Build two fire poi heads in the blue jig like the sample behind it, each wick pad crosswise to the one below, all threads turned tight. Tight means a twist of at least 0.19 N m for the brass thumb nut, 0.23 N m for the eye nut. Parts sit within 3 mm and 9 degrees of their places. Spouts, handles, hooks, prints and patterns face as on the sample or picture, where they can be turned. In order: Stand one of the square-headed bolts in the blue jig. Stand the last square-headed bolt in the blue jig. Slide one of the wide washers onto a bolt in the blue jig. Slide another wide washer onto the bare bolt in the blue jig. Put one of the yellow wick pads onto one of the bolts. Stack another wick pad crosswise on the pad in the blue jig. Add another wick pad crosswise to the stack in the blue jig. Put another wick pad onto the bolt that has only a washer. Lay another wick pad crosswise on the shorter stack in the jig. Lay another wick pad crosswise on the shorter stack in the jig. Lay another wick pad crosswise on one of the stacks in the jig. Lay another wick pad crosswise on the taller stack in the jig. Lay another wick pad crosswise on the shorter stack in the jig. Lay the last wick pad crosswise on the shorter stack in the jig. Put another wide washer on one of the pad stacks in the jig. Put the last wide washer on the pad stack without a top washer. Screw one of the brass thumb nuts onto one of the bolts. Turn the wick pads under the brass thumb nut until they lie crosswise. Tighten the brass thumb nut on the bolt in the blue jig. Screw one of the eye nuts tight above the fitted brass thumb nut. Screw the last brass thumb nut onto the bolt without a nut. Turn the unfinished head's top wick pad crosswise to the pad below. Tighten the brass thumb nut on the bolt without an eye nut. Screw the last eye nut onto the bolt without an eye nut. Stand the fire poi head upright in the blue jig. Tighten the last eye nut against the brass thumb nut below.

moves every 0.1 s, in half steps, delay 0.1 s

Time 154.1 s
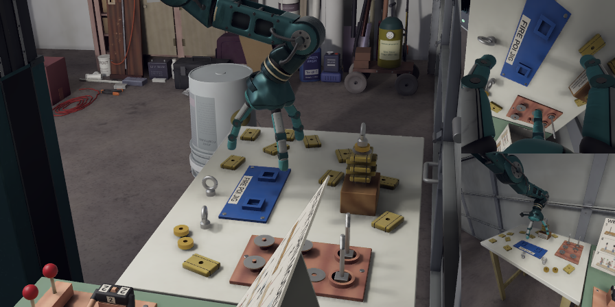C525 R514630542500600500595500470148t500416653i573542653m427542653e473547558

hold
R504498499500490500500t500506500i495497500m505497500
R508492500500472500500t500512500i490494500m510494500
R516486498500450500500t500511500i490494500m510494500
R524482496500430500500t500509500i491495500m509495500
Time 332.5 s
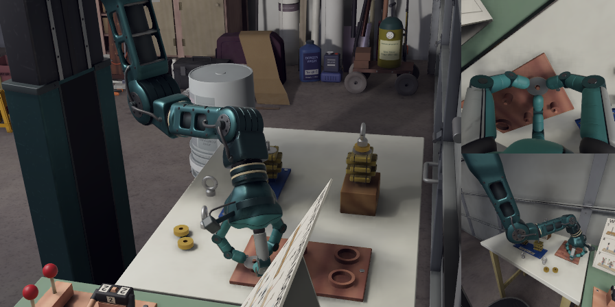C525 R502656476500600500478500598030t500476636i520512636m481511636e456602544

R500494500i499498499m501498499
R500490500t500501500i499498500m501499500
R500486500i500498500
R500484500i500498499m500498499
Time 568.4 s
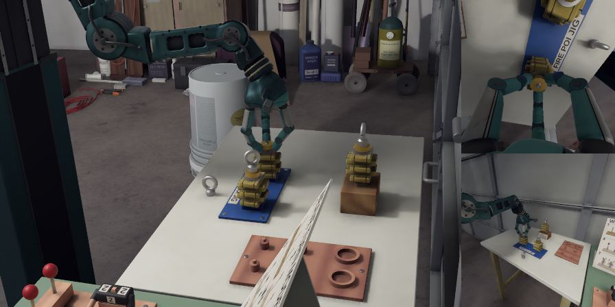C525 R512638564500600501416499554024t500480652i518510652m482510652e432577581

R500500500500590500500
R501500502500606500500t500509496i490494495m511494495
R501500502498612501500t500510496i488493494m512493494
R503500501498612501500t500511495i487492493m513492493
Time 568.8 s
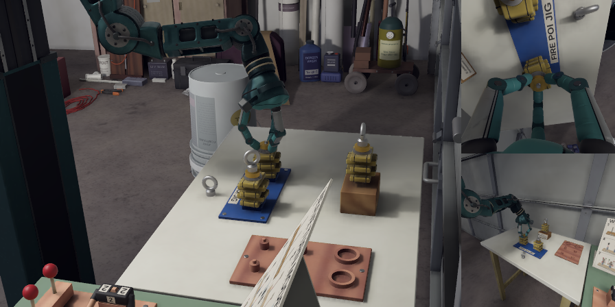C525 R512638564500600501458499591024t500480652i518510652m482510652e439575582

R502500499500612500500
R500500500500614500500m513493494
R500500500500612500500t500510496
R500500500500612500500
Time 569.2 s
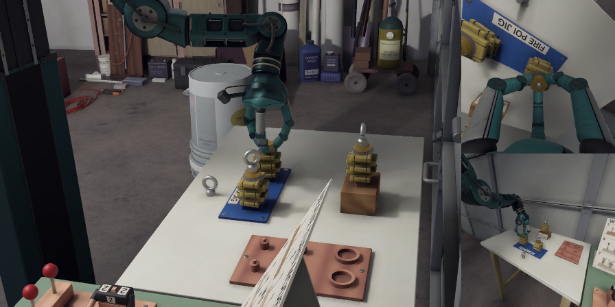C525 R512638565500600500538500593023t500481652i518510652m483510652e454566582

R500500500502612499500
R500500500502612499500
R499500498502612499500
R499500498500612500500
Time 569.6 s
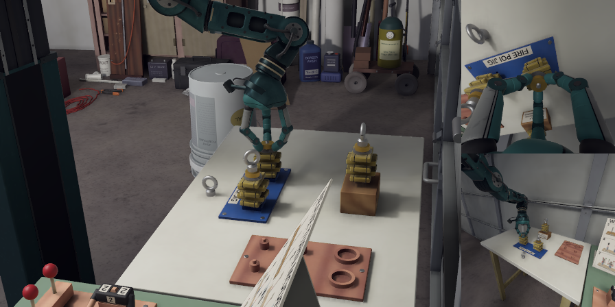C525 R512638565501600500593499536023t500481652i518510652m483510652e468554577

R499500498502612499500
R500500500502614499500
R498500501503612501500
R498500501503612501500
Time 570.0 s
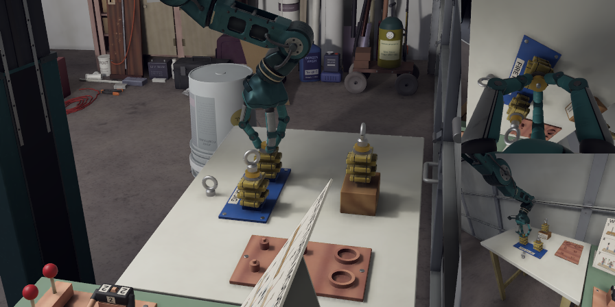C525 R513638564501600499590498456023t500481652i518510652m483510652e470550570

R499500498502612499500
R499500498502612499500
R498500501502612499500
R498500501500612500500
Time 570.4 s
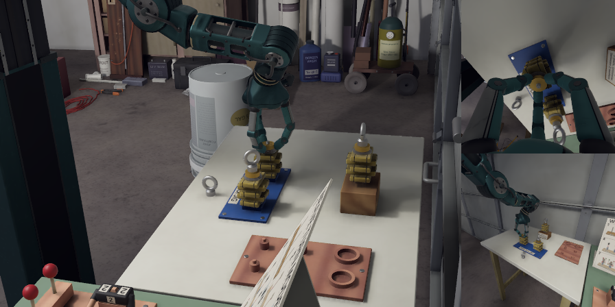C525 R512638564500600499529499404023t500481652i518510652m483510652e457562567

R498500501500612500500
R498500501500612500500
R498500501500614500500
R498500501500612500500
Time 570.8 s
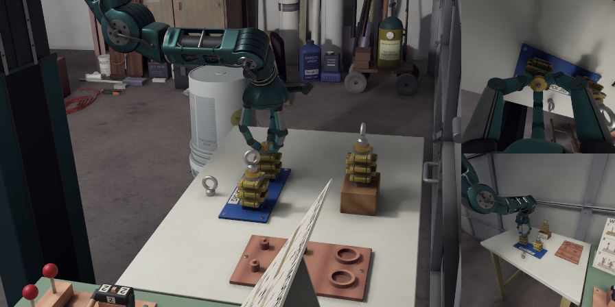C525 R512638564499600499450499414023t500480652i518510652m483510652e442573571

R498500501499612498500
R498500501499606498500
R500500500499588498500
R501500502499564498500
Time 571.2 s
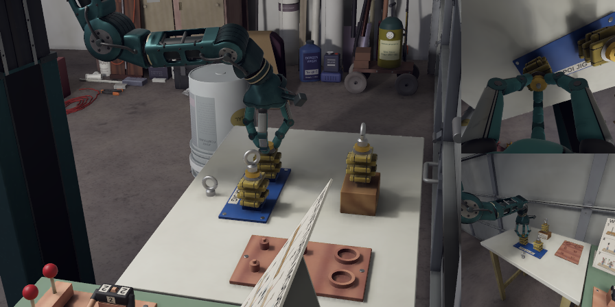C525 R512638564500600500403500477023t500480652i518510652m483510652e431577577

R501500502500532500500
Rt500507497i491494495m509495496
Rm509496496
Ri491494496m509496496
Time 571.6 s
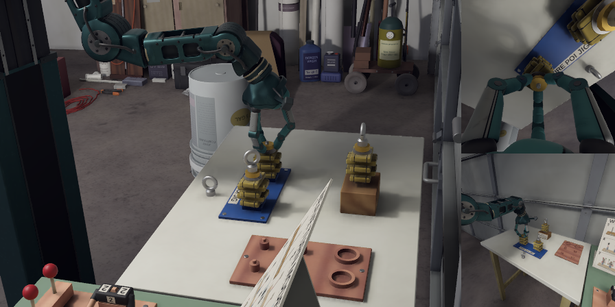C525 R512638564500600500400500506024t500480652i518510652m483510652e430578578

Rt500504499i494496498m505497498
Rt500501500i499499500m501499500
R498500501500496500500t500499500i501500500m499500500
R500500500500488500500t500499500i501501500m499501500
R500500500500470500500t500498499i502501499m498501499
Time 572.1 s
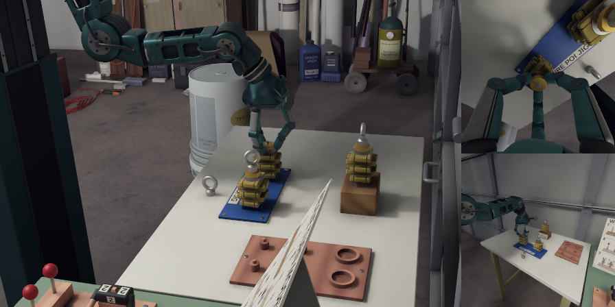C525 R512638565500600500400500502027t500478653i519511652m481511653e430578578

R499500498499438503500t500498499
R497500499499412503500t500498500i502501500m498501500
R500500500500394500500i501500500
R502500499502386499500
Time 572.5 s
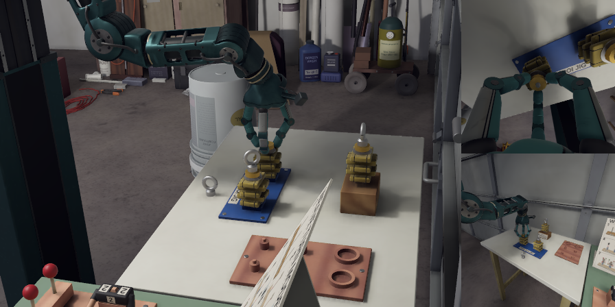C525 R512638565499600499410499456031t500476652i521512652m480512652e432577576

R504500498502384499500
R504498498502384499500t500499500m499501500
R502498499500384500500
R500498500500384500500
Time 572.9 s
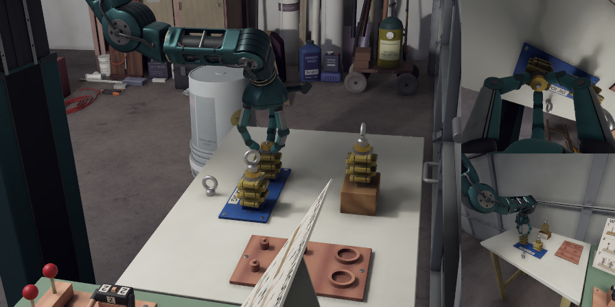C525 R512638564500600499474500404032t500475653i521512652m479512652e444571570

R500500500500384500500i500500501
R501500502500384500500i501500501
R501498502500384500500
R501498502498384501500
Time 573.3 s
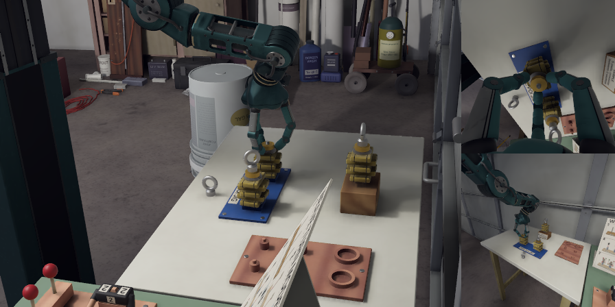C525 R512638564501600499555499417034t500475653i522512653m478512652e459560567

R500498500498384501500
R498498501498384501500
R499500503498384501500
R499500503498386501500
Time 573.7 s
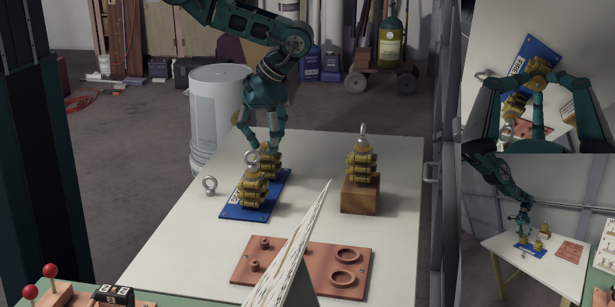C525 R512638564502600500599498486034t500475653i522513653m478512652e471549571

R498500501499386503500
R498500501499384503500
R500500500498384501500
R498500501498384501500
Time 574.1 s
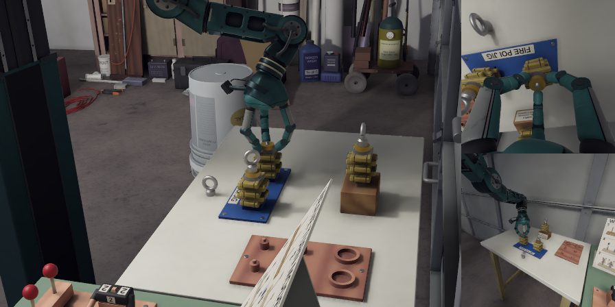C525 R513638565501600500576499565034t500475653i522513653m478512652e465557579

R498500501498384501500
R498500501500384500500
R497502499500386500500
R497500499500386500500
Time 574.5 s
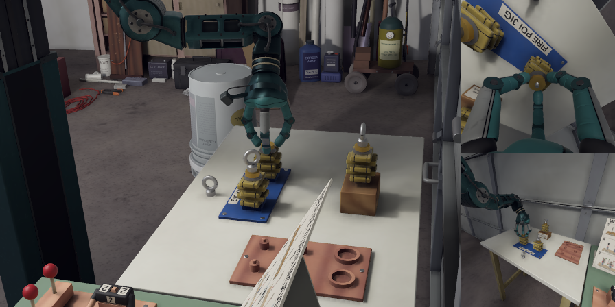C525 R512638565500600500491500600034t500475653i522513653m478513652e446572583

R497500499500384500500
R497500499500388500500
R499500498499404498500
R502500499499426498500
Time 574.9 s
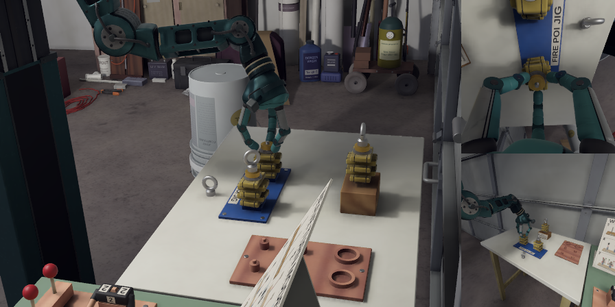C525 R512638565499600500423500564034t500475653i522513653m478513652e433577581

R500500500499456498500
hold
hold
hold
